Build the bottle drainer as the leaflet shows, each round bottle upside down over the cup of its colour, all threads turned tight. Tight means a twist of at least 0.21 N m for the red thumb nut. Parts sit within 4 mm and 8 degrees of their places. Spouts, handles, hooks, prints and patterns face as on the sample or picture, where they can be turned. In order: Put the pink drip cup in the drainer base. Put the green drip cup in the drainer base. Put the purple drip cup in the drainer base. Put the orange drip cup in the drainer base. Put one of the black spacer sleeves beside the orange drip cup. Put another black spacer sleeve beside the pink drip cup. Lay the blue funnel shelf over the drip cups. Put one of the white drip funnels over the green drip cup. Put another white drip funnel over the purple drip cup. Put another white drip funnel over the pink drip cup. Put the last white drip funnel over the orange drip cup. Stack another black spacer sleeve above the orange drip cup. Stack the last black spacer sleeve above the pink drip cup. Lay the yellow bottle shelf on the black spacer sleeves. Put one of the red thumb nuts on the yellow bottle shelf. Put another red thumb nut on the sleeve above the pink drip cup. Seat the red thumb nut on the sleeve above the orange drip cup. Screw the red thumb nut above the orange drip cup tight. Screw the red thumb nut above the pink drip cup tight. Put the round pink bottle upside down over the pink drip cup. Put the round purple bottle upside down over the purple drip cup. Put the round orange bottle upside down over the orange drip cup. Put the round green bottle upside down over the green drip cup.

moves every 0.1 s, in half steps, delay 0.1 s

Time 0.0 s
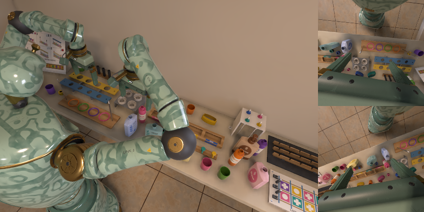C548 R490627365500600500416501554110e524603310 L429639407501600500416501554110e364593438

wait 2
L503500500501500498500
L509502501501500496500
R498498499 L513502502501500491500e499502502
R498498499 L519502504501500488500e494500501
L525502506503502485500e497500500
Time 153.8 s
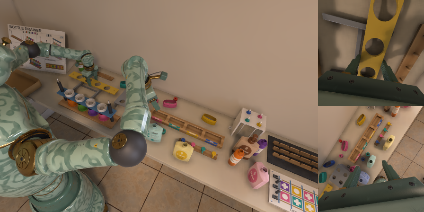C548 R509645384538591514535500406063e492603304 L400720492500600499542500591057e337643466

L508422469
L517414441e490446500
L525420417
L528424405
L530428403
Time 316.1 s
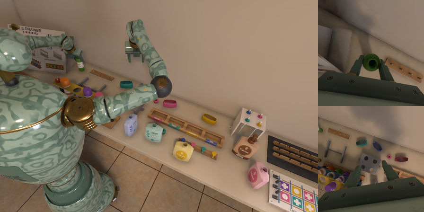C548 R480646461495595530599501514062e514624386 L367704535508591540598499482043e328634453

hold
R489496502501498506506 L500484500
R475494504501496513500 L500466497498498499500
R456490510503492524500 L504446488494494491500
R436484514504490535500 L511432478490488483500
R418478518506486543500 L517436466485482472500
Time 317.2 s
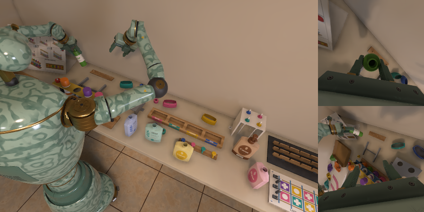C548 R451638467440575529580551531068e510634395 L373682523534590528592462511043e311621451

R409468521508484555500 L528448446469474458500
R410468519508484555500 L527448448464474457500e456496486
R420472516507486549500 L525448447460476459500
R432474513504488542500 L527446445459478461500
R453482508504490530500 L525448447458480463500
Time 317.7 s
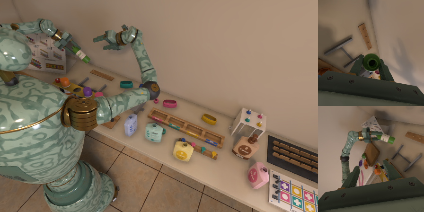C548 R427630472409536520541580544068e502648405 L381668509562577514565440547043e299620447

R471488506503494520500 L525446447457480464500
R486494502 L525446447454482468500
L525444447452484468500
L524444449450488470500
L523444447449492471500
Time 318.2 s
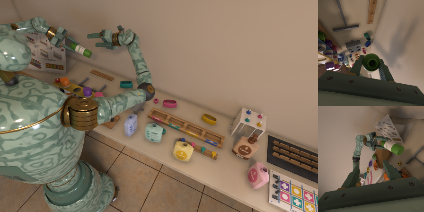C548 R420627474403521515526584547068e497654408 L388653495582557499535451580043e291622444

L522444449449494471500
L522446449448494473500
L519448452451496475500
L516454460459496478500
L511468471470496484500
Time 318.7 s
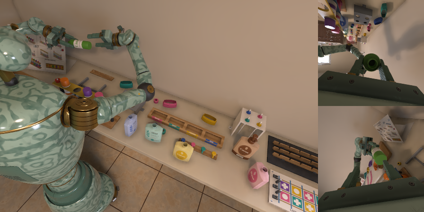C548 R420627474403521515526584547068e498654408 L393638481594530484521487597043e287627443

L507480483483498490500
L504490491491500496500
hold
hold
hold
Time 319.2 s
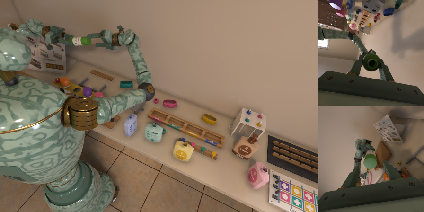C548 R420627474404521516526584547068e498654408 L395633477596520482519501598043e286629443

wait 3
R488500499
R474500501
R459504505 L498498499
R450508508
R457508506
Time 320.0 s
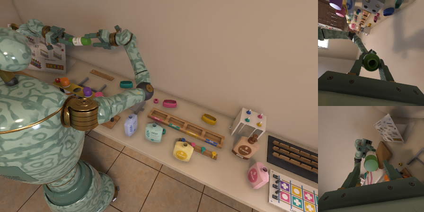C548 R415628474404521515526584547068e495654410 L395633477596520482519501598043e286628443

R470506504
R486502500
hold
hold
R500498500500500500471
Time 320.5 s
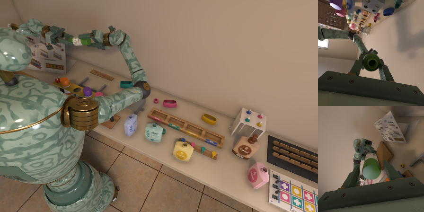C548 R408629475404521515526584547068e492655413 L395633477596520482519501598043e286628443

hold
hold
hold
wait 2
L500500500500500500519
hold
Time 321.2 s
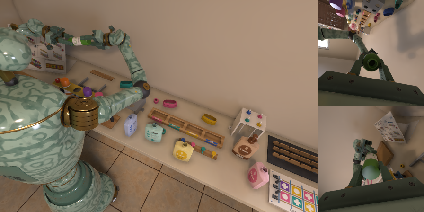C548 R408629475404521516526584547043e492655413 L395633477596520482519501598043e286629443

hold
L500498497
hold
hold
hold
R512498494500502497500 L486502502
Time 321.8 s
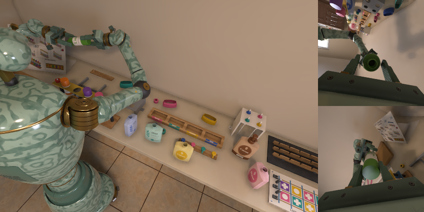C548 R408629475404521515526584547043e492655413 L395633477596520482519501598062e286629443

R521496488498502496500 L469506505503500500500
R516500482491504489500 L445512508506500502500
R503508472483508478500 L429516511509502504500
R489516463478510469500 L433514508521504508500
R482520456472512463500 L449510506534506514500
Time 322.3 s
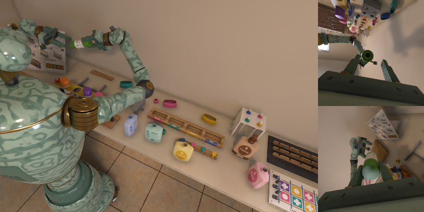C548 R410630471408534518539584538043e496651410 L382636479596523482519495598062e279630439

R480524452469514458500 L458508504545508520500
R479524451468514455500 L457510506551510522500
R477522449468516455500 L454510506553512523500
R477522449471518455500 L452508505551512524500
R480520449475520455500 L453508504551516524500
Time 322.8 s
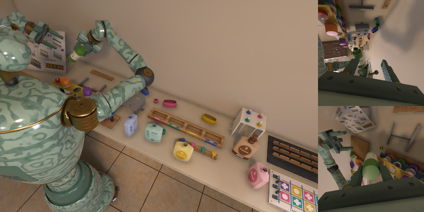C548 R405637458432572514574567507043e496634413 L370639481588546490532458585062e274625434

R481518447477522457500 L455508505550518526500
R483518448478524455500 L455508505546520528500e492470484
R482518450480526456500 L452508505545522530500
R480520449481526454500 L452508505544526529500
R482526450482524456500 L452506505541528529500
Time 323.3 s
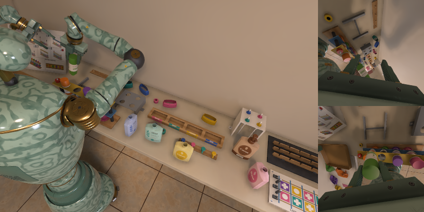C548 R400643444472596508593529477043e483615418 L357642482572569501559437552062e270619429

R486540458484520464500 L452506505540528531500
R489550467487516474500 L454506506538530532500
R494546481493510485500 L454506506534532534500
R499534492 L452506505533532536500
R500516497500500500500 L452504505532534535500
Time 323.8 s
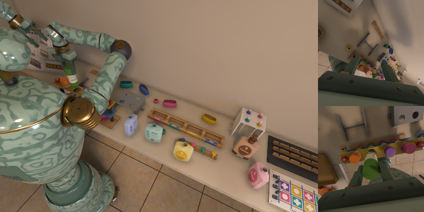C548 R397655435499600500592501461043e469609423 L344644484551585511585448509062e269614426

L453504504529536535500
L450504504527536539500
R501500498 L449504506524536539500
L457502506519534536500
L462502505517530532500
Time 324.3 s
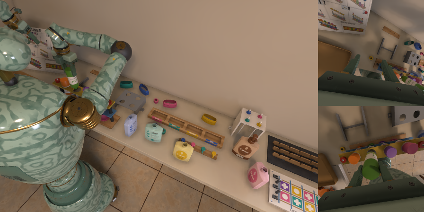C548 R397656435499600500592501461043e469610424 L330645486525594521593482468062e268610423

L472502502513522524500
L483500500507514515500
L493498500503506507500
hold
hold
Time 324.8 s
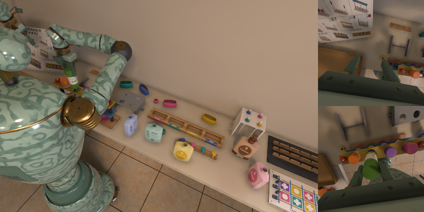C548 R397656435499600500592501461043e469610424 L325646487514596526589500454062e268608422

R502512501500500497500
R504526501500498497500
R503534500
R501532498 L500500500
R501526498
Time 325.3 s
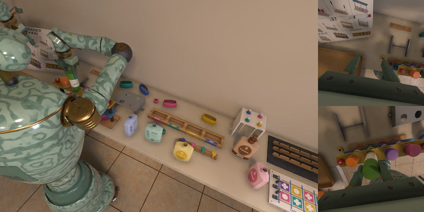C548 R398662436500600500593500462043e470613424 L325646487514596526589500454062e268608422

R500518500
R500508500
hold
hold
R500512497
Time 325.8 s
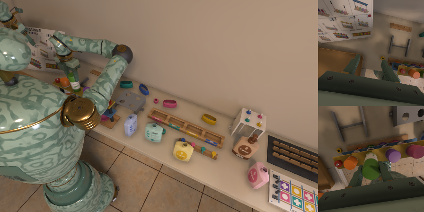C548 R398665436500600500592500462043e470615425 L325646487514596526589499454062e268608422

R500528497
R501546498
R502558501
R500550500
R500532497499500502500
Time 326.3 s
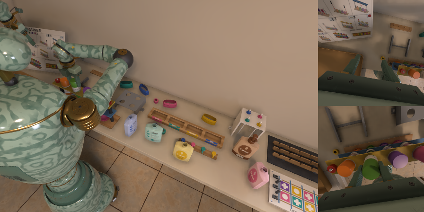C548 R398676436500600500592500462043e470621426 L325646487514596526589499454062e268608422

R500514497
hold
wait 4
R502498501
hold
hold
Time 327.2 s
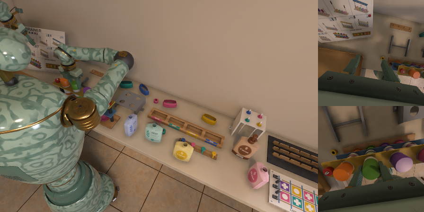C548 R398679436499600499592501462043e471624427 L325646487514596526589499454062e268608422

hold
R501504498
R501510498501500498500
R501512498
R500512500501500498500
hold
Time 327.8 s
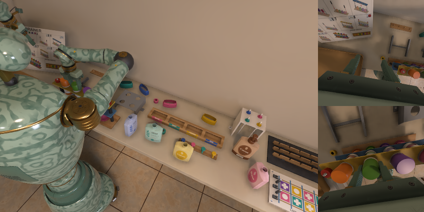C548 R398681436499600500592500462043e471625427 L325646487514596526589499454062e268608422

hold
hold
R501500498500500500515
hold
hold
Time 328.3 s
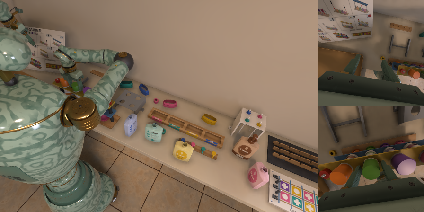C548 R398682436500600500592500462058e470625427 L325646487514596526589499454062e268608422

R498498499
hold
hold
hold
R501488498
R501474498
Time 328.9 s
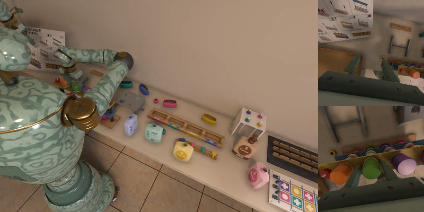C548 R398682436500600500592500462058e470625427 L325646487514596526589499454062e268608422

R501454498
R501436496
R505418489
R512412476
R519432462
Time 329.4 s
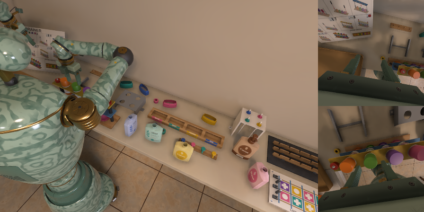C548 R398667435500600500592500462058e471616425 L325646487514596526589499454062e268608422

R524458453
R521480461
R514492473e515508496
R508498486e506508499 Le501494496
hold
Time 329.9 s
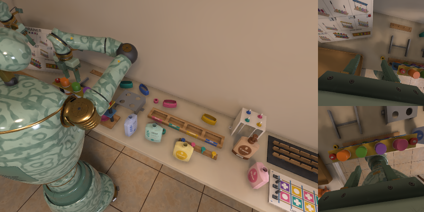C548 R404657425500600501592500462058e476611421 L325646487514596526589499454062e268608422

hold
hold
hold
hold
hold
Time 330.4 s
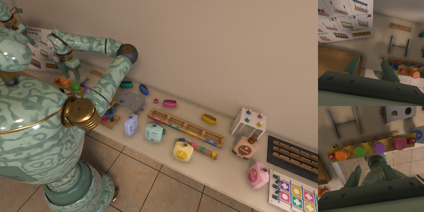C548 R404657425500600500592500462058e476611421 L325646487514596526589499454062e268607421

hold
hold
hold
hold
hold
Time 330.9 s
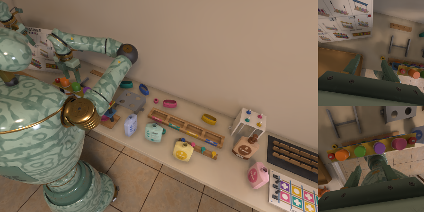C548 R404657425500600500592500462058e476611421 L325646487514596526589499454062e268607421

done
